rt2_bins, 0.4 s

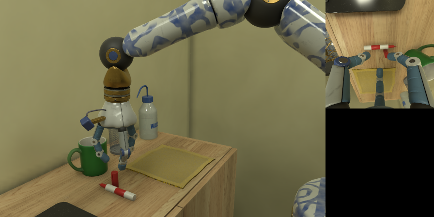R 612 183 97, 6 0 -100, 84 -54 5, 45, tips 0 -34 146, 25 15 146, -25 15 146. Camera 186 637 389, 52 -81 -26, -84 -54 -1

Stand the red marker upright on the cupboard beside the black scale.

0 133 139 119 128 147 138 170 128 130 128 128 127 127 128 127 127
